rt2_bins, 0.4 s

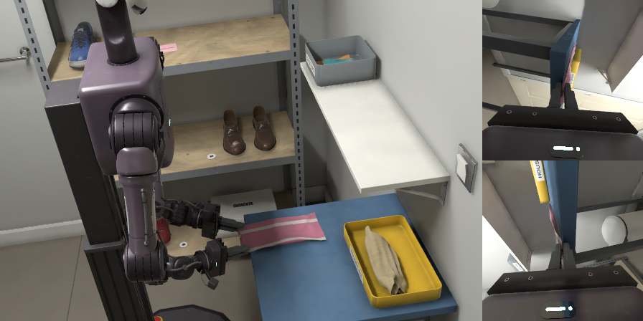R 289 -57 4, 93 34 -16, -17 0 -99, 4. L 287 48 3, 93 -34 -16, 18 1 98, 6. Base. Camera 240 -1318 1207, 4 82 -57, 99 -12 -9

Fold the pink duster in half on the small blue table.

0 128 128 128 128 126 128 255 128 128 128 129 129 128 255 128 128 128
